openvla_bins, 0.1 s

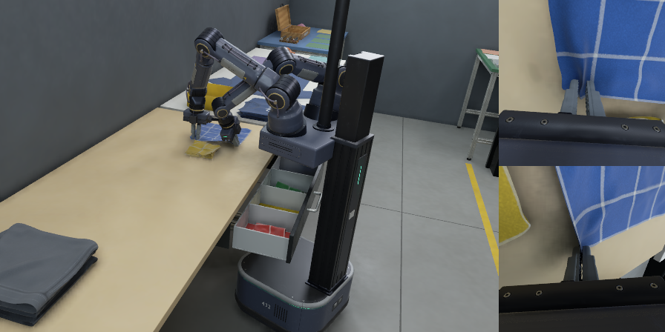R -58 -103 2146, 27 62 74, 29 -78 55, 2. L -245 -135 2194, -8 90 42, 95 19 -23, 11. Base. Camera 1633, 8 -90 -42

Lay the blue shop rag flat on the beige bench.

128 128 128 128 128 128 0 127 128 129 129 128 127 36 128 128 128
